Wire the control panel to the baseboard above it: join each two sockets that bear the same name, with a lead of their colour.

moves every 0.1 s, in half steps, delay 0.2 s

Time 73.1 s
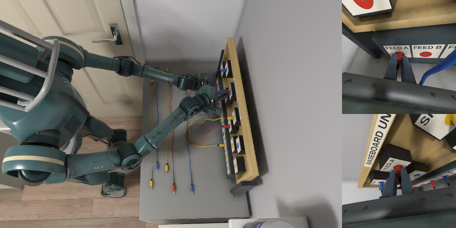C565 R556730379578541548502574433011e454725310 L553779422578556527502541409011e438742427

hold
hold
R498500498500500500514 L498498500500500500514
hold
hold
hold
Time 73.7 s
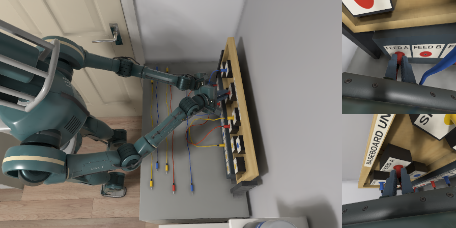C565 R556730379579540547503574433011e454725310 L553779422579556526502541409011e437742427

hold
hold
R500500498
hold
R492498498 L492498498
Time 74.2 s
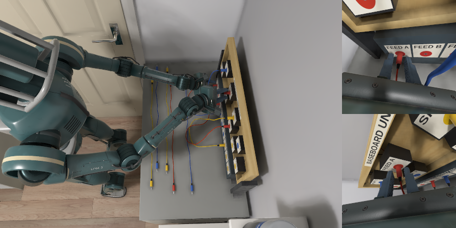C565 R555729379579540547503574433025e453726309 L552778422579555526502541409025e437743427

R474494494 L476492496
R450490489 L450488495500498500500
R424490487e466558479 L426486495
R408492486498504502509 L414490494498494498506
R402496486496506502500 L416494496496490496500
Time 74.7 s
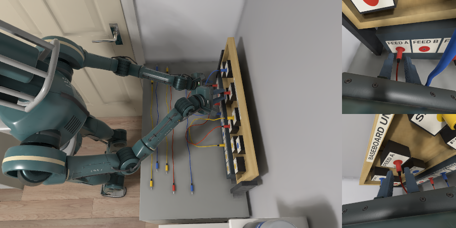C565 R550728378579540547503574433025e451730306 L547777421579556527502541409025e432745431

R410504478492512506500 L434498501496484496500
R427514461486522510500 L458500503494474494500
R453526445482528512500 L476502504492468494500
R477542434480528514500e482518496 L484502506492466494500
R491554426480530514500 L486504506490466492500
